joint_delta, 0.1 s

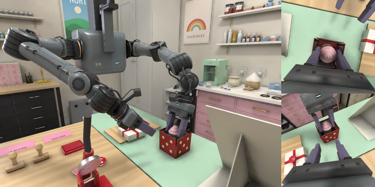R joints 97 41 -123 84 -13 28 -104, 622 -125 123, 22 74 -64, 96 -28 0, 50. L joints 90 -8 -118 27 -61 39 -134, 656 -12 88, -1 -34 -94, -100 2 0, 52. Torso joints 378. Base. Camera 1048 -489 407, -76 59 -25, 62 79 -2

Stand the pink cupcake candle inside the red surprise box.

R500500500500500500500500 L471483462467539520513496
